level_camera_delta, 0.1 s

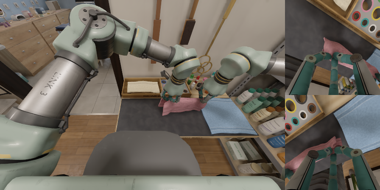R 328 406 329, 0 99 12, 50 11 -86, 5, tips 0 -7 146, 11 8 142, -9 8 147. L 146 407 328, 0 99 13, 50 -11 86, 2, tips 0 10 143, 7 -6 142, -7 3 140. Base. Head 0 49. Camera 541, 0 75 66, 100 0 0

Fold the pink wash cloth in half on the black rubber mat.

R501492514504500500523t500529479i475484480m534477468 L499491513503499500516t500480487i475517478m525508481 B500500500
